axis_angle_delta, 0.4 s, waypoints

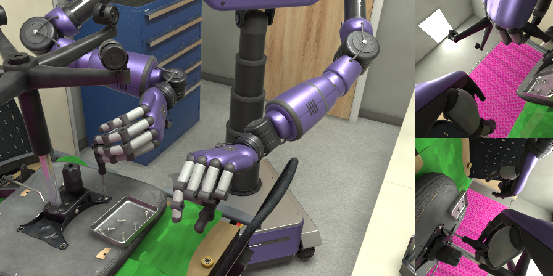R 539 -653 911, 20 -96 -21, 98 19 6, 26, tips 27 56 218, 37 107 220, 7 108 219, -21 102 213, -48 106 191. L 812 -475 846, 55 -51 -66, -27 64 -72, 45, tips 27 -33 218, 27 -132 220, 11 -76 130, -17 -70 116, -37 -68 104. Camera 1647 -705 1605, -81 26 -52, 29 96 2

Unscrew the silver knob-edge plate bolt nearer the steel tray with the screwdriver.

right position: -0.1 0.3 0.0; rotation: 0.73 0.49 0.48 0.4; gripper: 1.1; thumb: 0.2 2.7 -0.9; index: -0.1 -1.8 -0.7; middle: 0.0 -1.0 -0.4
left position: 0.0 -0.1 0.0; rotation: 0.23 0.75 0.62 0.3; thumb: 0.0 0.0 0.0; index: 0.0 0.1 0.0; middle: 0.0 0.0 0.0; ring: 0.0 -0.1 0.0; little: 0.0 -0.1 0.0
